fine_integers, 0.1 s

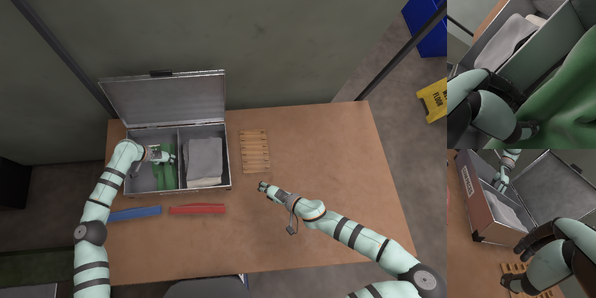R 456 -240 962, 24 24 -94, 67 66 34, 28, tips 13 19 104, 18 60 105, 3 59 105. L 627 132 876, 1 -4 -100, -11 99 -4, 20, tips 13 -23 104, 18 -56 105, 3 -57 105. Base. Camera 298 -72 1891, 34 -3 -94, -9 -100 0
45610,-24013,96177,11471,27392,4815,2843,1263,1868,10443,1781,6017,10490,329,5926,10525,62737,13168,87595,-1759,31322,-570,2045,1297,-2349,10409,1757,-5577,10503,347,-5730,10499,0,0,0

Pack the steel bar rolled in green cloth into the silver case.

45516,-24047,96214,11469,27386,4810,2825,1230,1807,10419,1789,6048,10497,327,5920,10528,62678,13215,88352,-1777,31313,-600,0,1456,-3915,9926,1709,-4641,10236,364,-5239,10312,1,20,0
